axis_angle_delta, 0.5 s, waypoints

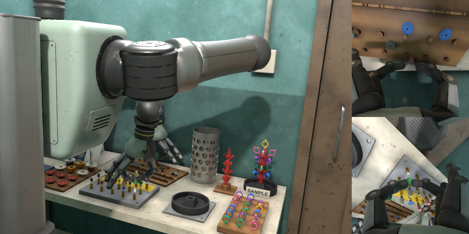R 312 -77 75, -5 15 -99, -70 70 14, 4, tips 0 -13 129, 23 81 144, 0 8 130, -23 78 144. L 641 4 30, 5 -9 -99, 17 98 -8, 19, tips 0 20 129, 23 -102 129, 0 -17 131, -23 -103 129. Base. Camera -531 -540 500, 91 36 -22, 38 -92 5

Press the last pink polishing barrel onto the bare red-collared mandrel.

right position: 0.0 -0.1 -0.5; gripper: 0.0; thumb: 0.0 0.7 -0.3; index: 0.0 -0.3 0.1; middle: 0.0 -0.9 -0.5; ring: 0.0 0.0 0.0
left position: 0.0 0.0 0.0; rotation: -0.05 0.81 -0.58 0.6; gripper: 1.9; thumb: 0.0 -0.1 -0.1; index: 0.0 -0.1 -0.1; middle: 0.0 0.0 0.0; ring: 0.0 -0.1 -0.1
base: 0.0 0.0 0.0
